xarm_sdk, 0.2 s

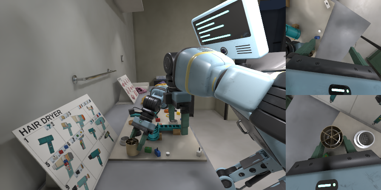R 617 185 49, 35 45 -82, 78 -62 -1, 57. L 430 265 202, -1 0 -100, -34 94 0, 110. Base. Camera 441 748 424, 21 -95 -23, -98 -21 -5
right.set_servo_cartesian([617.5, 185.5, 48.7, -179.4, -34.9, 51.2])
right.set_gripper_position(444)
left.set_servo_cartesian([429.9, 265.2, 201.8, 180.0, -0.3, -160.2])
left.set_gripper_position(850)
base.move(0.0, 0.0, 0.0)

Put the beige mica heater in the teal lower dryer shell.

right.set_servo_cartesian([614.8, 177.4, 65.5, -172.6, -34.4, 42.6])
right.set_gripper_position(410)
left.set_servo_cartesian([429.7, 265.1, 201.9, 180.0, -0.3, -160.2])
base.move(-0.1, -0.2, 0.0)
